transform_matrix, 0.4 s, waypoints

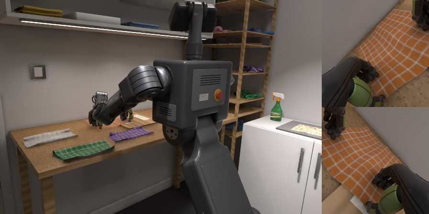R 686 -120 27, 0 1 -100, 97 26 0, 42, tips 15 19 124, 21 75 125, 4 75 125, -13 75 122, -28 78 109. L 690 74 19, 1 0 -100, -98 18 -1, 42, tips 15 -18 124, 21 -75 125, 4 -75 126, -12 -76 122, -28 -78 109. Base. Camera -583 695 453, 73 -64 -22, -66 -75 3
right matrix: -0.262 0.965 0.000 0.686 0.965 0.262 0.009 -0.120 0.009 0.003 -1.000 0.027; gripper: 0.042; thumb: 0.015 0.019 0.124; index: 0.021 0.075 0.125; middle: 0.004 0.075 0.125; ring: -0.013 0.075 0.122; little: -0.028 0.078 0.109
left matrix: -0.177 -0.984 0.013 0.690 -0.984 0.177 0.003 0.074 -0.006 -0.013 -1.000 0.019; gripper: 0.042; thumb: 0.015 -0.018 0.124; index: 0.021 -0.075 0.125; middle: 0.004 -0.075 0.126; ring: -0.012 -0.076 0.122; little: -0.028 -0.078 0.109
base: 0.000 0.000 0.000

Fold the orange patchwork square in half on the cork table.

right matrix: -0.262 0.965 0.000 0.685 0.965 0.262 0.010 -0.120 0.009 0.003 -1.000 0.021; gripper: 0.041; index: 0.021 0.076 0.125; middle: 0.004 0.076 0.125
left matrix: -0.177 -0.984 0.013 0.690 -0.984 0.177 0.003 0.074 -0.006 -0.012 -1.000 0.013; thumb: 0.015 -0.019 0.125
